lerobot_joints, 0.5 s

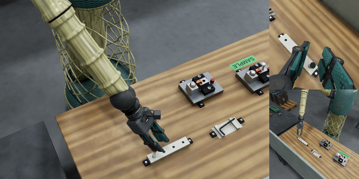R joints 122 26 14 91 24 -1 113, 936 -298 139, 58 24 -78, 36 -93 -1, 32. Torso joints 765. Base. Camera 1290 -683 1123, -48 38 -79, 62 79 0
{"j1.pos": 122.2, "j2.pos": 25.9, "j3.pos": 13.7, "j4.pos": 90.8, "j5.pos": 24.1, "j6.pos": -1.1, "j7.pos": 113.1, "grip.pos": 28, "t1.pos": 764.5, "forward.pos": 0.0, "left.pos": 0.0, "turn_left.pos": 0.0}

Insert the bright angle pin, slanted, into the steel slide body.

{"j1.pos": 121.8, "j2.pos": 25.6, "j3.pos": 13.2, "j4.pos": 90.3, "j5.pos": 24.7, "j6.pos": -0.5, "j7.pos": 113.5, "grip.pos": 28, "t1.pos": 764.5, "forward.pos": -0.1, "left.pos": 0.0, "turn_left.pos": 0.0}
